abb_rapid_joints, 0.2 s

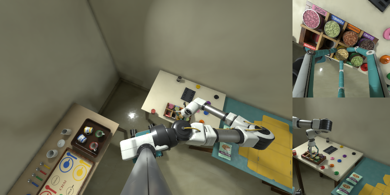R joints 77 112 -115 135 -115 61 -21, 155 -401 67, 0 0 -100, -66 -76 0, 39, tips 0 -24 199, 24 14 199, -23 14 199. Torso joints 443. Base. Camera 30 -26 1142, 35 -9 -93, -25 -97 -1
MoveAbsJ [77.4,112.3,-115.3,134.5,-114.9,60.7,-21.3], vmax, fine, tool0;
g_MoveTo 39.4;
Set_thumb [0.0,-23.6,198.9];
Set_index [23.6,14.3,199.1];
Set_middle [-23.0,14.3,199.2];
Set_torso [443.3];
Set_base [0.0,0.0,0.0];

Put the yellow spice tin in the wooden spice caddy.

MoveAbsJ [77.3,112.1,-115.5,134.3,-115.0,60.3,-21.2], vmax, fine, tool0;
g_MoveTo 24.4;
Set_thumb [0.0,-12.3,196.0];
Set_index [5.6,5.4,193.6];
Set_middle [-3.1,4.3,193.2];
Set_base [0.1,-0.2,0.0];
